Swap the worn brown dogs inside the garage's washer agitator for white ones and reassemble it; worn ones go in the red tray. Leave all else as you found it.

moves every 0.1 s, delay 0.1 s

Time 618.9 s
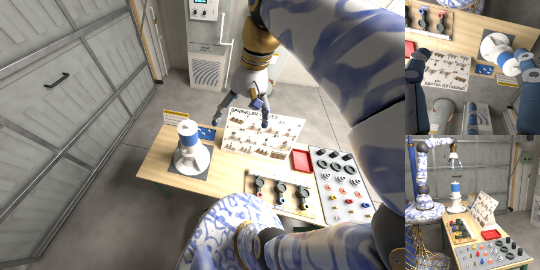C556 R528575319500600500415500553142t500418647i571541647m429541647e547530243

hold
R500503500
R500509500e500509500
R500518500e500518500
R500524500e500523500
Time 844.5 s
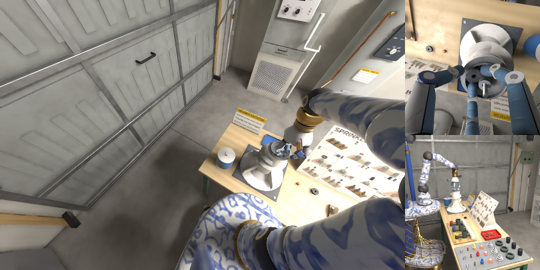C556 R589627313510599487441517579029t500478647i519511647m480511647e561532250

Ri499500500m501500500
Rt500503499i495498498m505498498
Rt500504498i493496496m507496496
hold
Rt500505498i492496497m507496497
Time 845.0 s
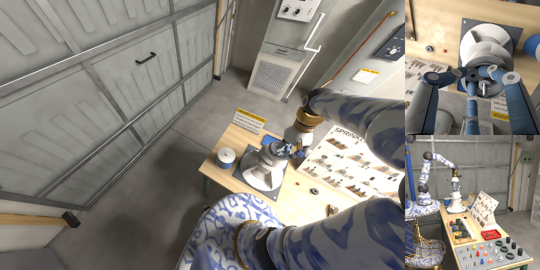C556 R589627313510599487441517579021t500482646i516509646m484509646e561532250

Rm506497498
Rt500505498i493496498m507496498
R501502500
Rm507496497
R501502499
Ri493497497
hold
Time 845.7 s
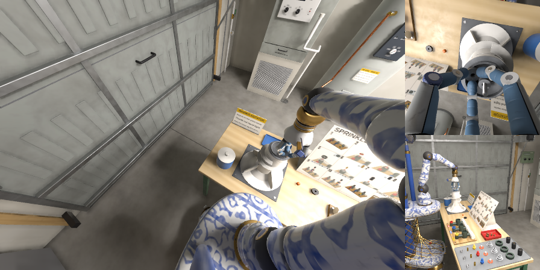C556 R589627313510599487441517579017t500484645i515508646m485508646e562532250

hold
R501500500
R501498499t500501500i496498498m504498498
R500493499t500494501i503502500m497502500
R500488499500501500500t500490502i507504501m494504501
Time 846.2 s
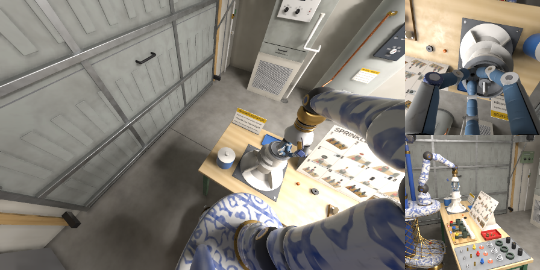C556 R589625313510599487441517579016t500484645i514507645m486508645e561532250

R500485500t500490502i508505502m492505502
R500486500t500495501
R500491500
Ri501501500m499501500
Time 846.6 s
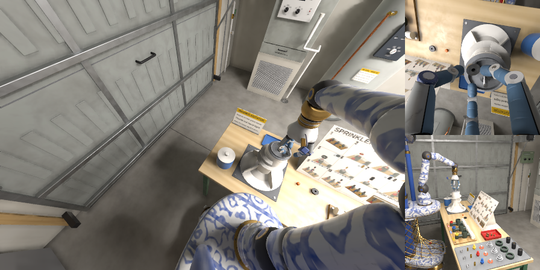C556 R589620313510599487442517580033t500475647i521512647m478512647e559531248

hold
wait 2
Rt500492502i507504502m493504502
Rt500473505i523513505m477513505
Rt500455503i539523503m461523503
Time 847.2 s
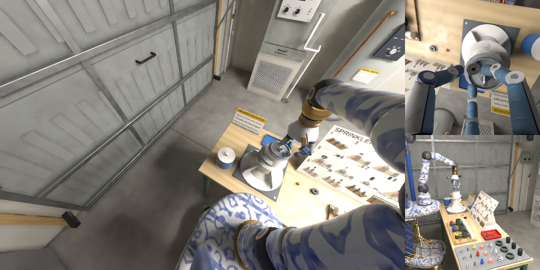C556 R589620313510599487442517580041t500471648i525514648m475514648e559531248

Rt500456499i542524498m458524498
Rt500467495i530518495m470518495
hold
hold
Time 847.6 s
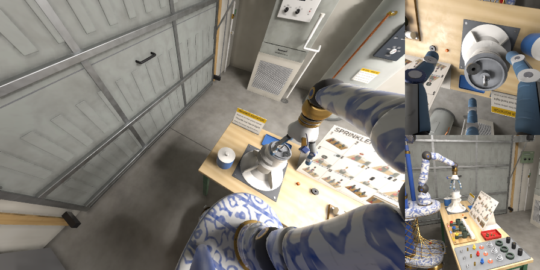C556 R589620313510599487442517580133t500425649i565537649m435537649e559531248

Rm498501499
hold
Rt500505500i498499500m502499500
Rt500513500i493496500m507496500
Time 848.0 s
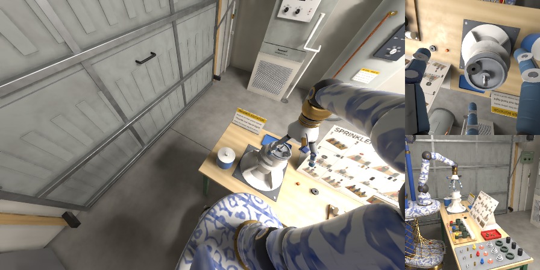C556 R589620313510599487442517580142t500419647i570541647m430541647e559531248

Ri491494500m510494500
Rt500509499i491495499m509495499
Rt500506499i492495499m508495499
Rt500505500i491495500m509495500
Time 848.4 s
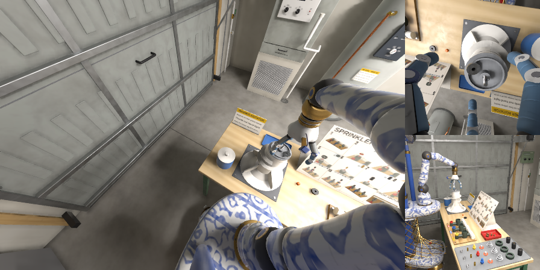C556 R589620313510599487442517580119t500433646i559534647m441534647e559531248

Rt500505500i490494500m510494500
Rt500505500i490494500m510494500
Rt500507500i490494500m510494500
Rt500507500i490494500m510494500
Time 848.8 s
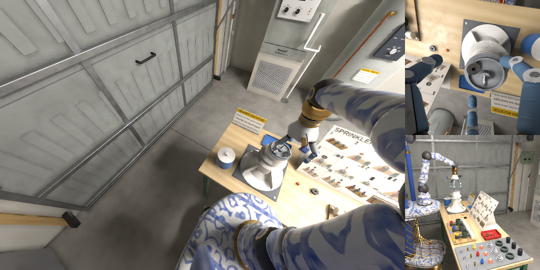C556 R589620313510599487442517580100t500438647i549528647m451528647e559531248

Rt500508500i490494499m510494499
Rt500508500i490494495m510494495
Rt500508500i490494491m510494491
Rt500508500i489494487m511494487
